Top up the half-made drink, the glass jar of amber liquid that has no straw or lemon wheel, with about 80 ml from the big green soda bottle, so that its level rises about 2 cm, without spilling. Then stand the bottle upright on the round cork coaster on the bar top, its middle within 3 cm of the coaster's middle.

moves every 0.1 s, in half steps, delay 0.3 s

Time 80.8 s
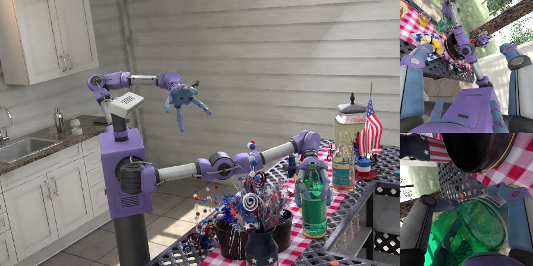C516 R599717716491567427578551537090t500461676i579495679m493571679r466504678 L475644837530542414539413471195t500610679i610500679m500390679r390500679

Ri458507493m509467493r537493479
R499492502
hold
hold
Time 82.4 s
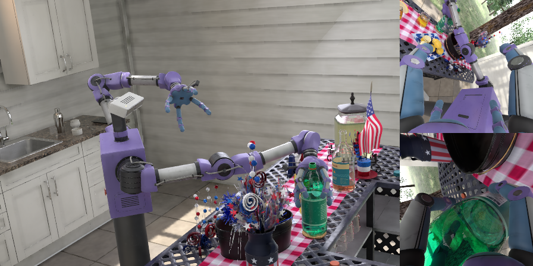C516 R599716716491567426578551537121t500443678i592496679m495583679r449503679 L475644837530542414539413471195t500610679i610500679m500390679r390500679

Rt500481501i498500501m501503501r478500500
Rt500492500r487500499
Rt500495499m500499500
hold
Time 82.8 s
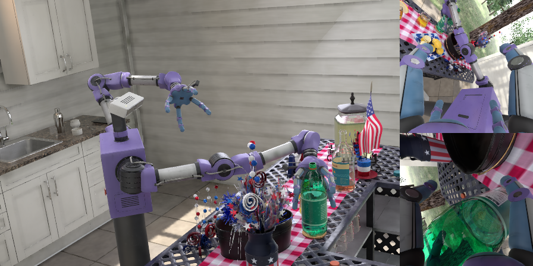C516 R599716716491567427578551537195t500393679i611500679m500611679r396500679 L475644837530542414539413471195t500610679i610500679m500390679r390500679

Rt500498500
Rt500501500
hold
hold
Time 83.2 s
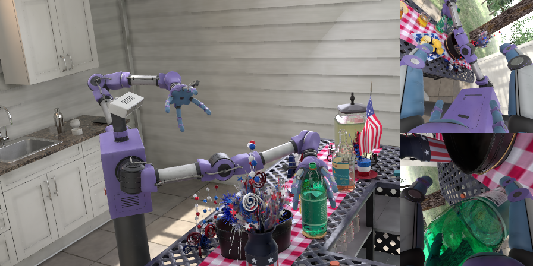C516 R599717716491567427578551537195t500389679i610500679m500609679r390500679 L475644837530542414539413471195t500610679i610500679m500390679r390500679

hold
hold
hold
R502502501
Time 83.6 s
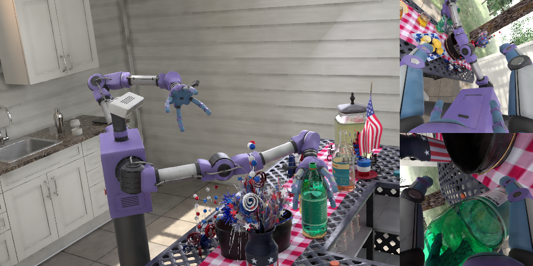C516 R599717716491567427578551537195t500390679i610500679m500610679r390500679 L475644837530542414539413471195t500610679i610500679m500390679r390500679

hold
hold
hold
R502498505500498500500
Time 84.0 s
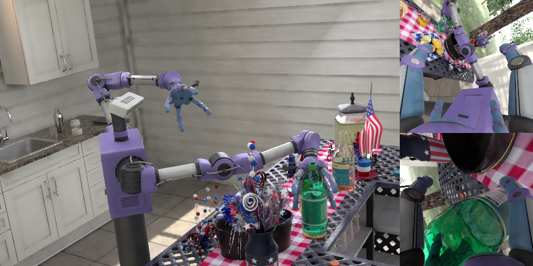C516 R599717716491567426578551537195t500390679i610500679m500610679r390500679 L475644837530542414539413471195t500610679i610500679m500390679r390500679

R503494512500496500500
R504476524500494500500
R504456533500490500500
R503434541501488498500
